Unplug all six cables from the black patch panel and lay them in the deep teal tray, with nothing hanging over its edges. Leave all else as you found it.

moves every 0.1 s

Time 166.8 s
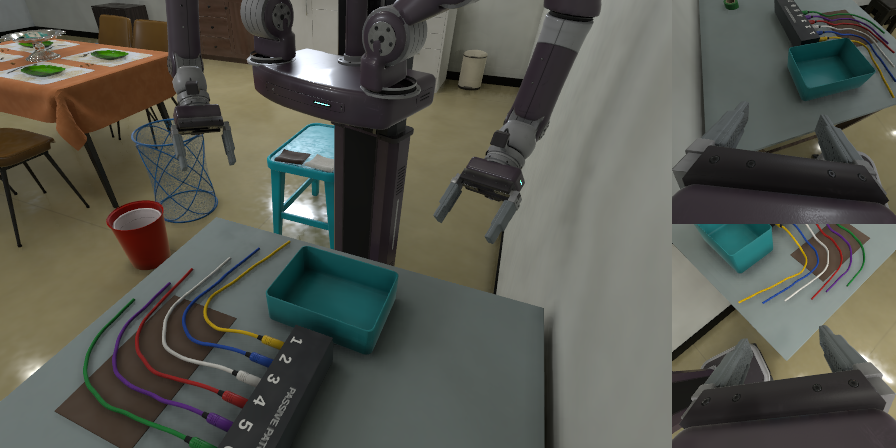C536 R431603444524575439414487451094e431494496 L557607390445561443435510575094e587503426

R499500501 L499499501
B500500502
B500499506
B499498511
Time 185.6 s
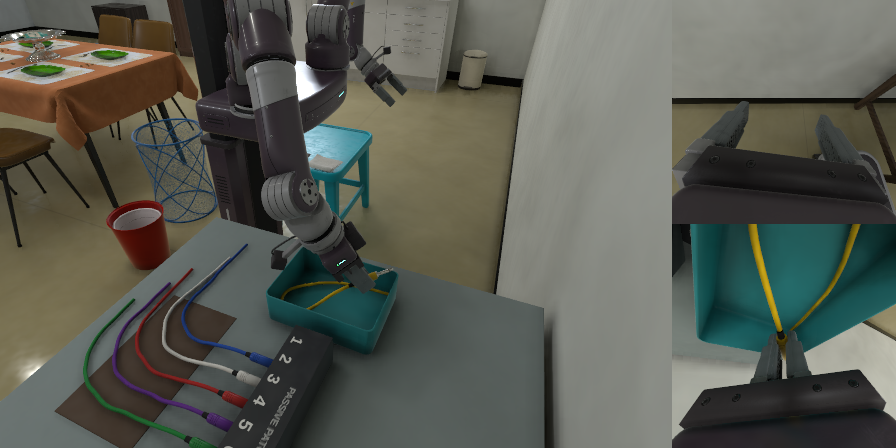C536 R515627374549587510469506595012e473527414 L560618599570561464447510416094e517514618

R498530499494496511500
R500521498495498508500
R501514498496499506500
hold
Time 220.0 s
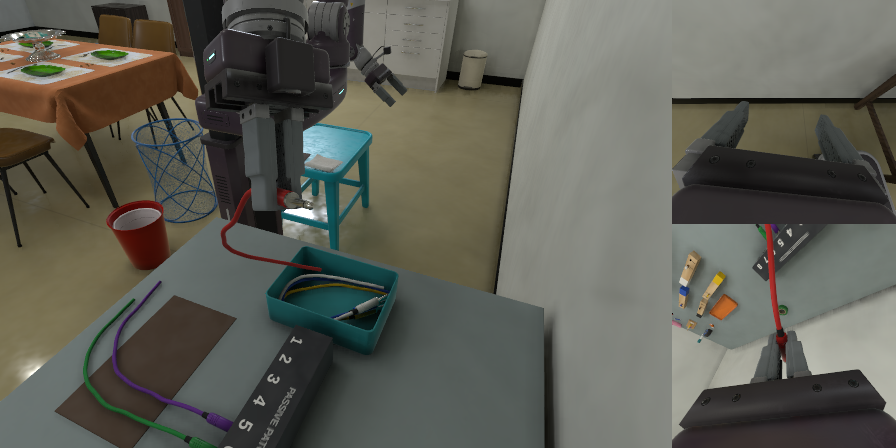C536 R489547319505584445582528550012e470495418 L560618599570561464447510416094e517514616

R517498490497505497500
R511498493498504498500
hold
R501500500
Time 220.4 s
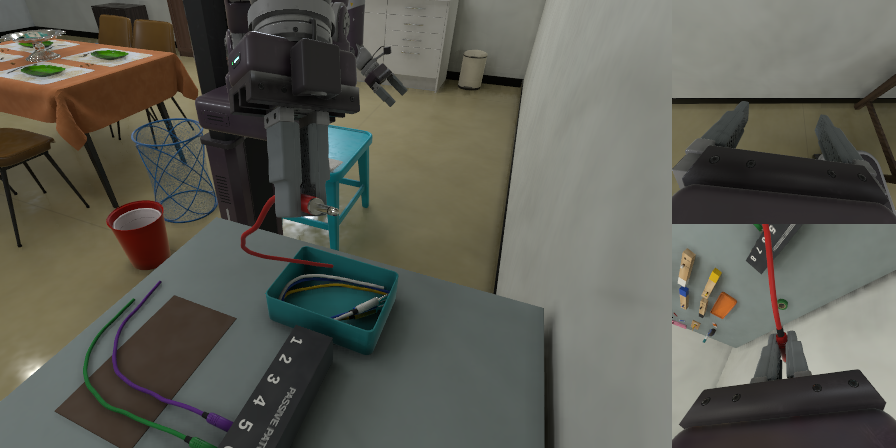C536 R493547317504582443585527546012e473497416 L560618599570561464447510416094e517514616

hold
hold
hold
R499500500
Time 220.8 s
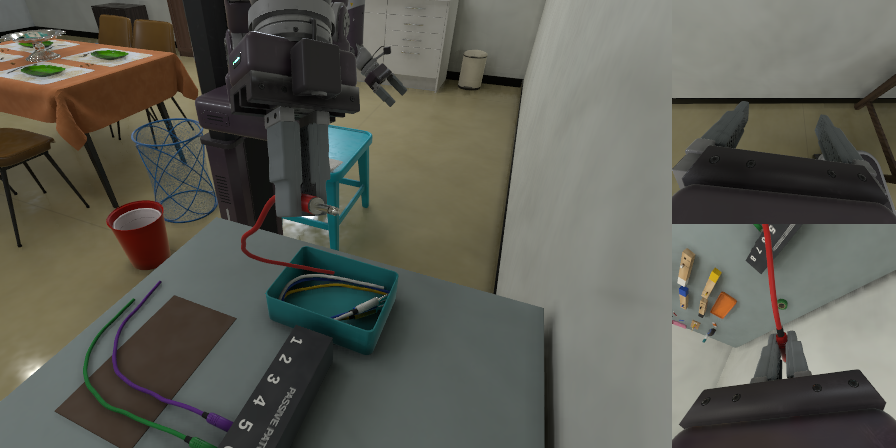C536 R494547317505582443585527546012e473497416 L560618599570561464447510416094e517514616

R498500500
hold
hold
hold
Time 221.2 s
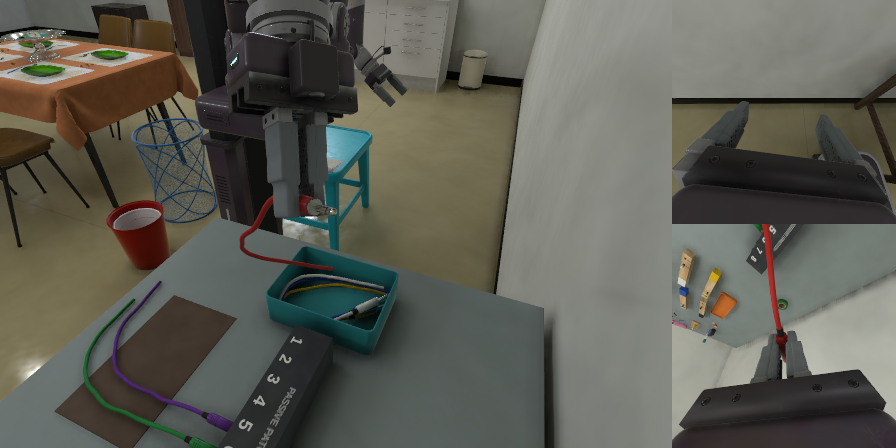C536 R493547317505582443585527546012e473497416 L560618599570561464447510416094e517514616

R503507500501503499500
R506517501503506498500
R511528502506510497500
R515536504508513495500
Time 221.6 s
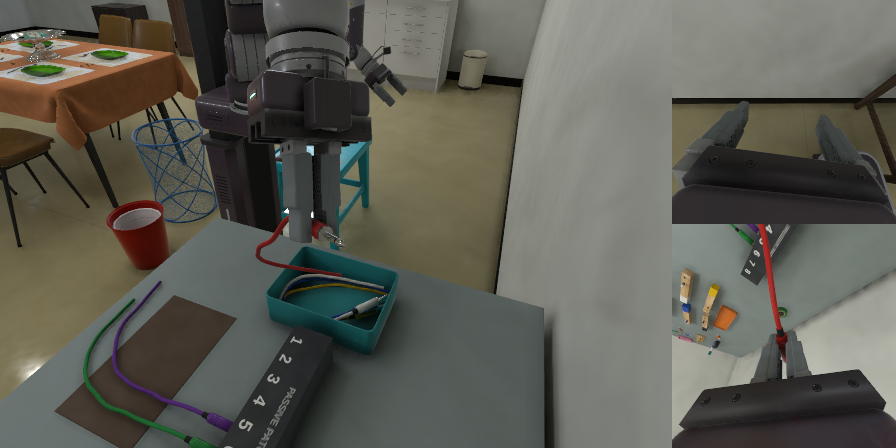C536 R497556318502585448590521537012e475500414 L560618599570561464447510416094e517514616

R519542507508514493500
R521545512509514492500
R522546518509511491500
R524546522509508491500
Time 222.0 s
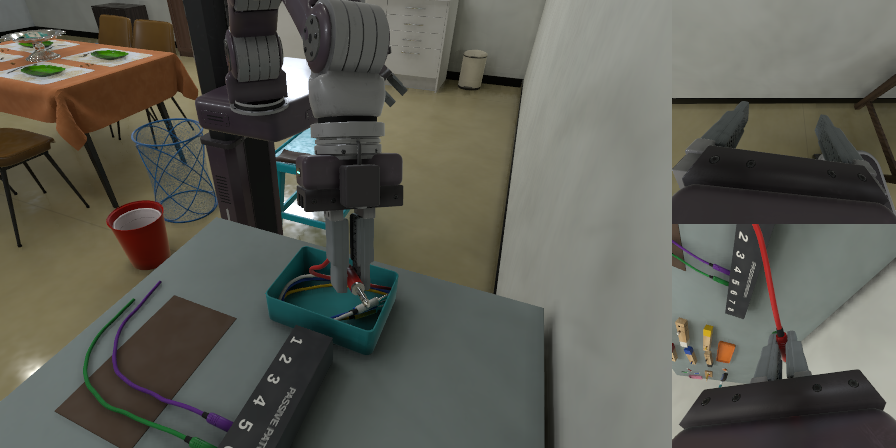C536 R506575323503591459597506522012e480508410 L560618599570561464447510416094e517514616

R524544528508502491500
R524541533507496492500
R522534536506489493500
R520528537505484495500
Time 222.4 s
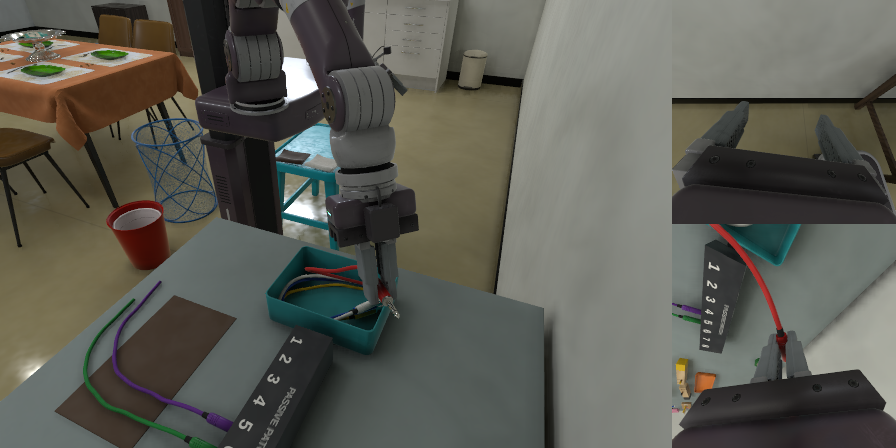C536 R516592336516594468595494530012e482510412 L560618599570561464447510416094e517514616

R516522533504481496500
R513517528503480498500
R510513523502480499500
R507511520501480499500
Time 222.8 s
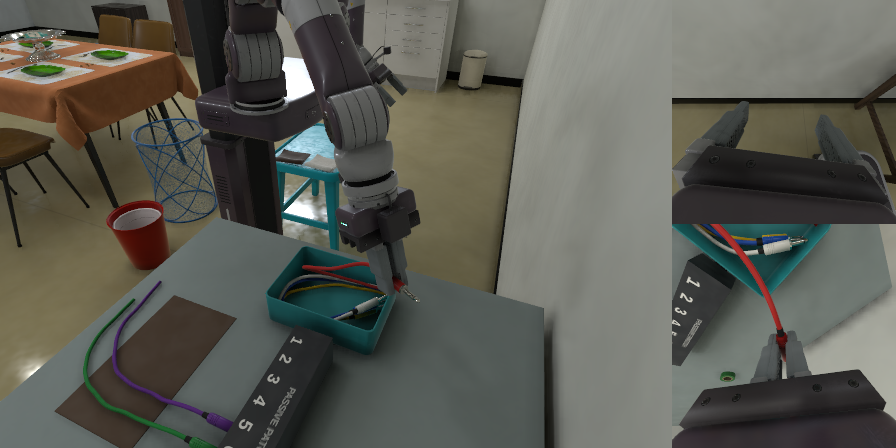C536 R521600348525594478583491555012e482510415 L560618599570561464447510416094e517514616

R505510518500480499500
R504509516500480500500
R504508514500481500500
R503508514500481500500
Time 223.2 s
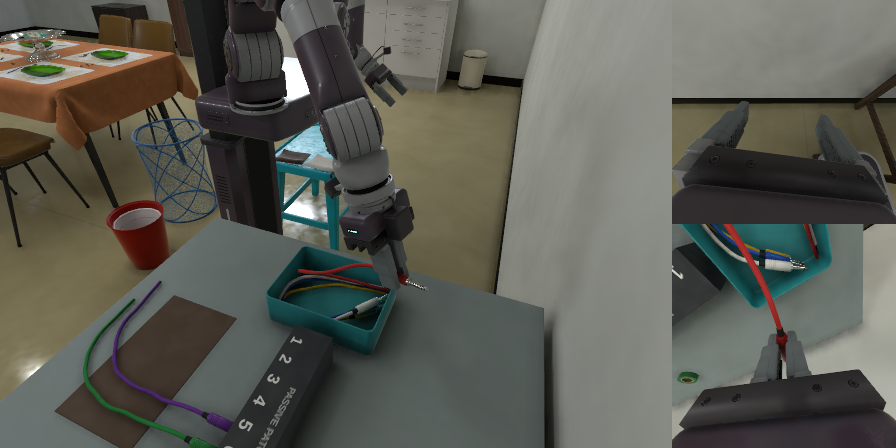C536 R524603354531594485564491577012e482512415 L560618599570561464447510416094e517514616

R502507513499481500500
R501507512499480500500
R500507512499480500500
R499508512499481500500
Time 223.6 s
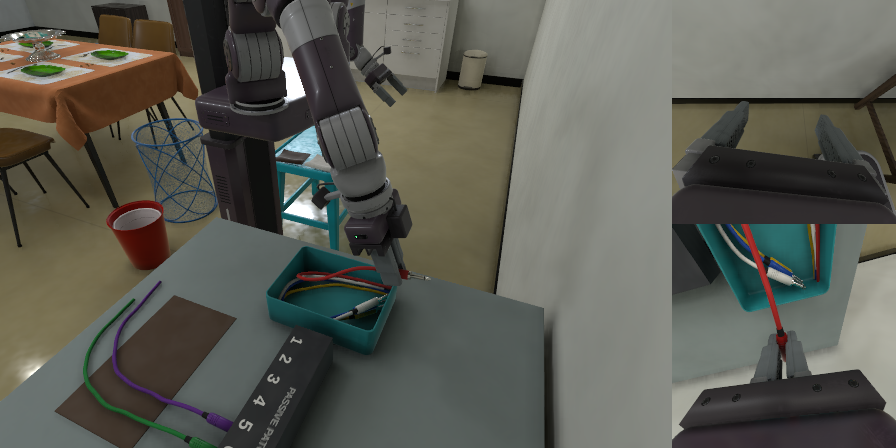C536 R524607360534594493539493592012e482513415 L560618599570561464447510416094e517514616

R497508512500481500500
R496507511500481501500
R495507510499481501500
R494507510498481500500
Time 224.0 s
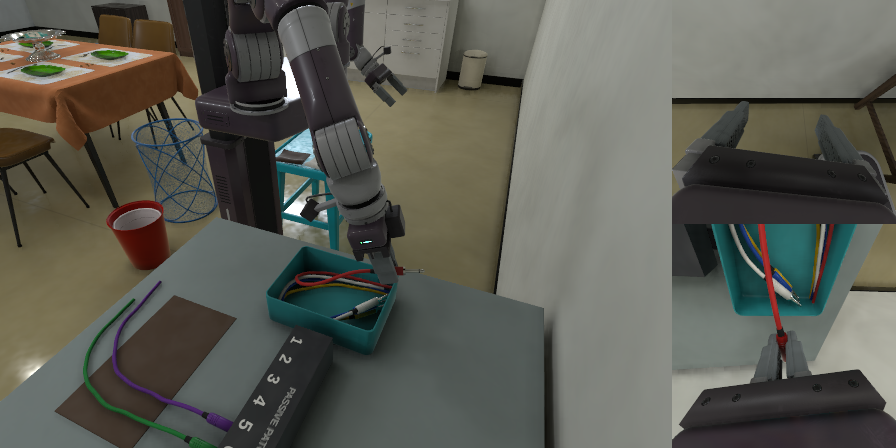C536 R523610364533594501512495599012e481516415 L560618599570561464447510416094e517514616

R492507510499481500500
R491507509499481501500
R490509508498481501500
R490511508497481501500
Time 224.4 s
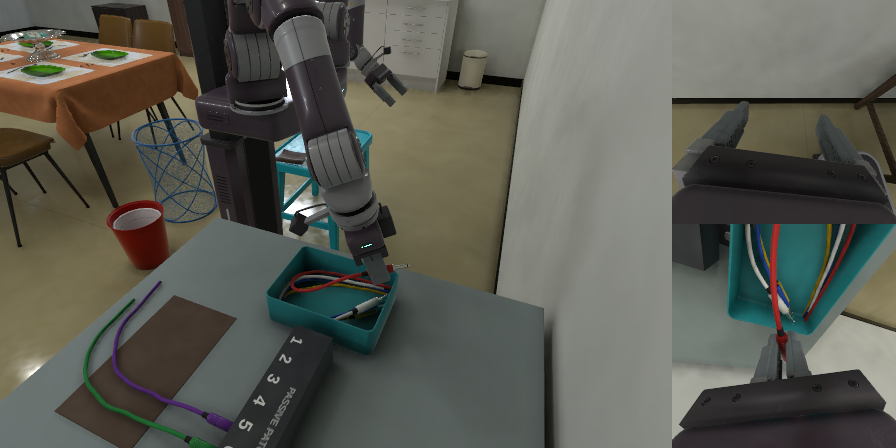C536 R519614368531595507484498599012e480517414 L560618599570561464447510416094e517514616

R489513508497481502500
R488516509496481502500
R488521508495483503500
R490525507494485503500
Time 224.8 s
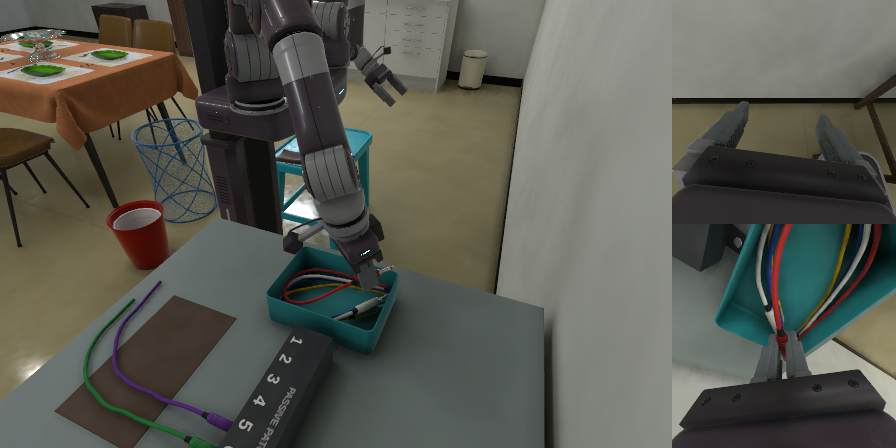C536 R514622371526596509458503591012e480520414 L560618599570561464447510416094e517514616

R495527504494488503500
R499527501493491503500
R502521498494493503500
R504513497496495502500
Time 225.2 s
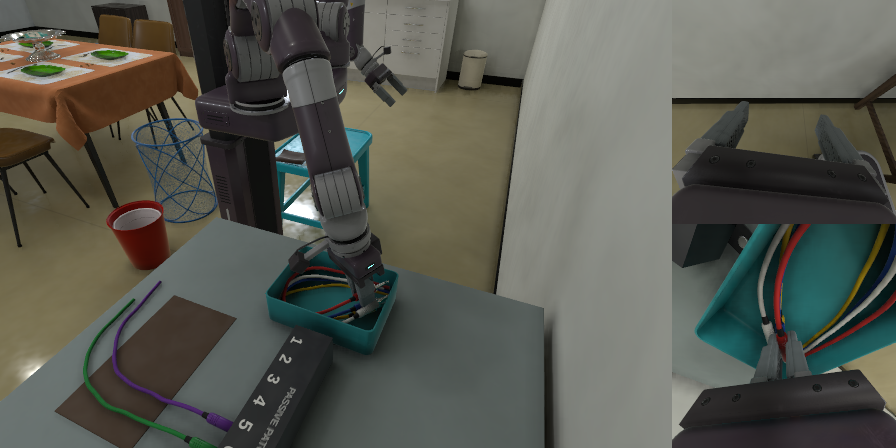C536 R514632371521598504446508584012e482526413 L560618599570561464447510416094e517514616

R503506497499497501500
hold
hold
hold
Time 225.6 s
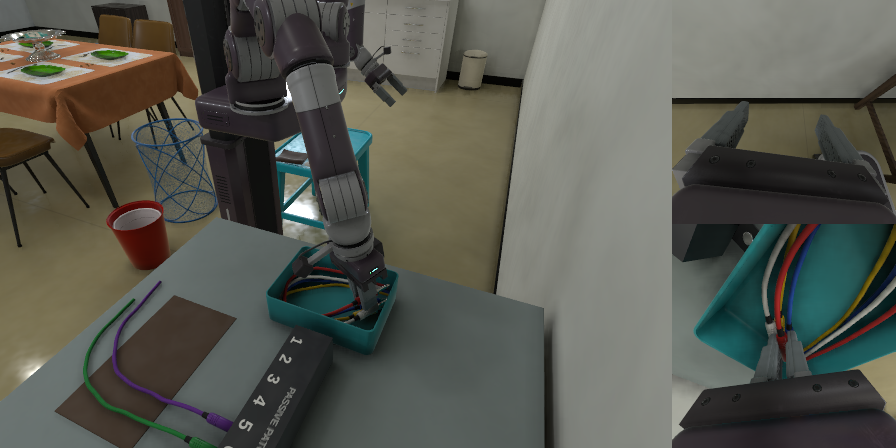C536 R515633371520598504445508583012e483528413 L560618599570561464447510416094e517514616

hold
hold
R500500500500500499512
hold
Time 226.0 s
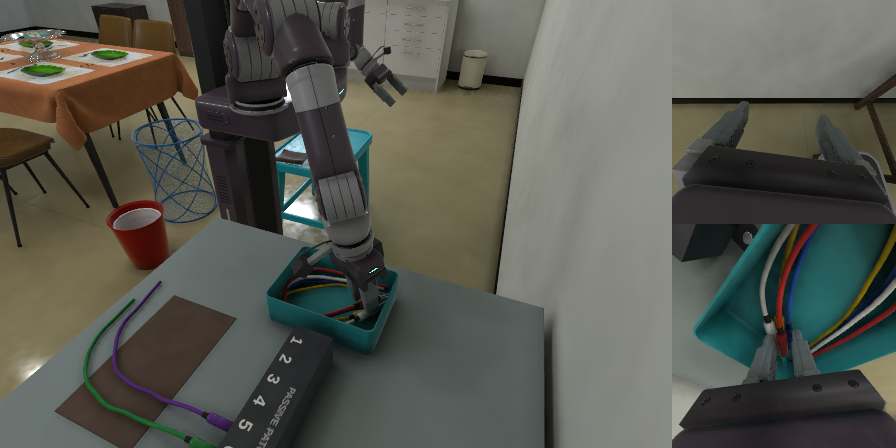C536 R515633371521598504445508583024e483528413 L560618599570561464447510416094e517514616

hold
hold
R499496499
R496486498499502500500
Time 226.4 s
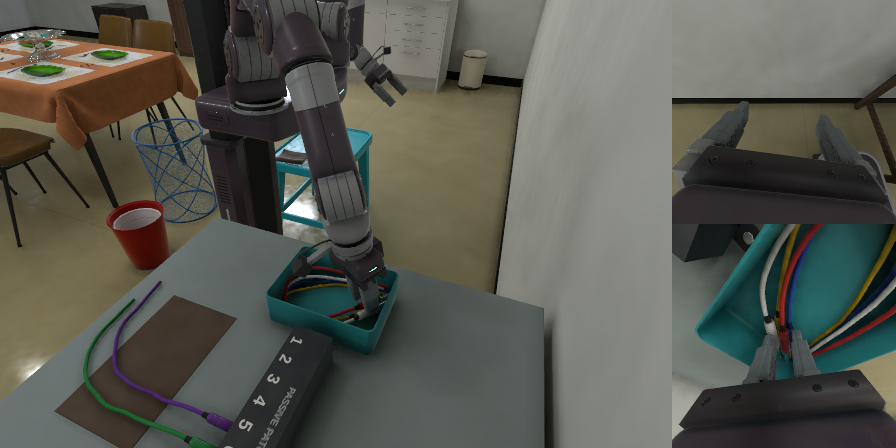C536 R515632371521598504445508583024e483527413 L560618599570561464447510416094e517514616

R491476494498506500500
R484468487497511501500
R478466480496515501500
R475471475495517500500
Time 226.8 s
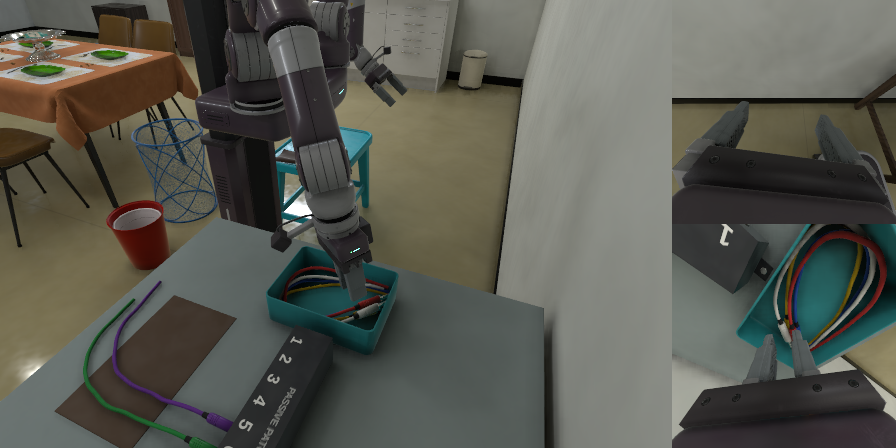C536 R508619365520598495461513591024e478518416 L560618599570561464447510416094e517514616

R473478472495518500500
R470485469494519501500
R467490468494519501500
R465493467494519501500
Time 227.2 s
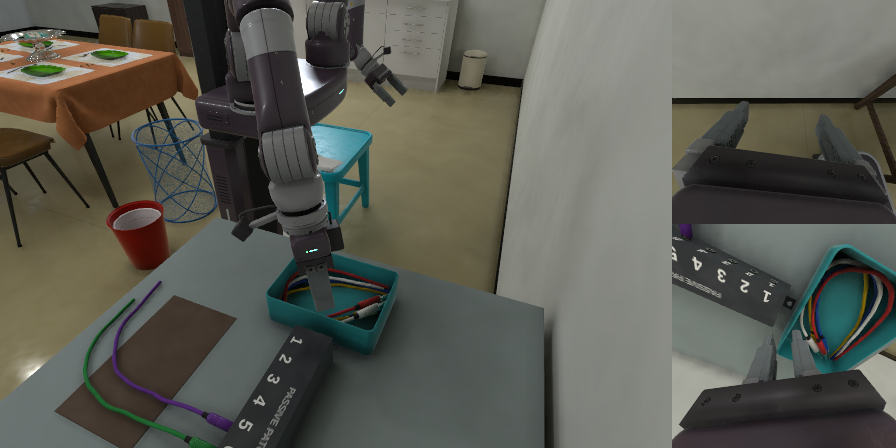C536 R495613352517597482486521597024e472515415 L560618599570561464447510416094e517514616

R462497465494520501500
R459501464494520501500
R457504463494519501500
R457508463494519501500
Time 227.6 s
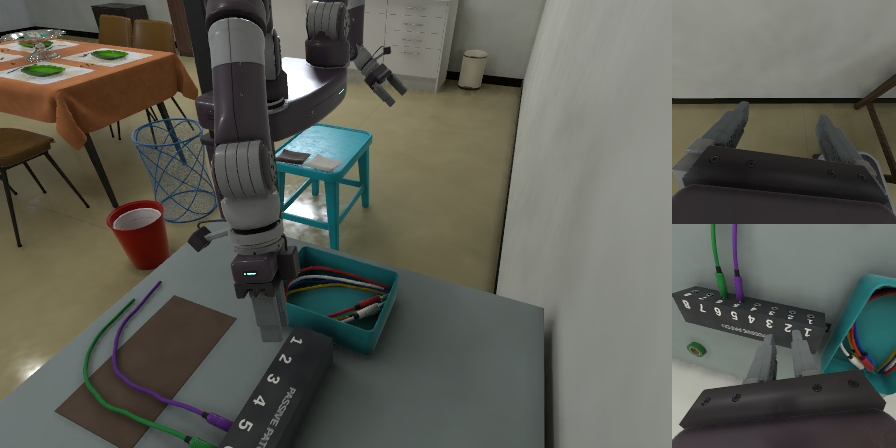C536 R477614337510595471513528595024e466517410 L560618599570561464447510416094e517514616

R459512463494519501500e486523485 Le500500501
R464515466494517501500
R472516472495513501500
R481514479496509501500
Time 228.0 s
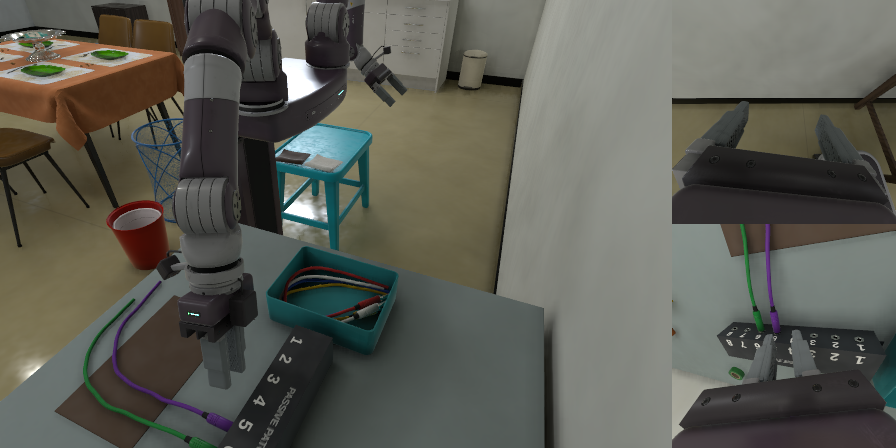C536 R464620324502593463533534588024e461527403 L560618599570561464447510416094e517514616

R488511486497506500500
hold
R498501498
hold
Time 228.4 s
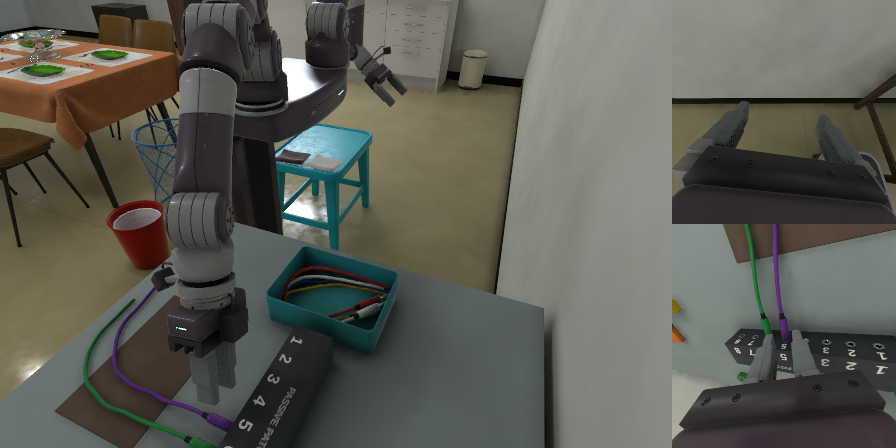C536 R461622321501592462537536586024e460531401 L560618599570561464447510416094e517514616

hold
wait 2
R501500501
hold
R501499500
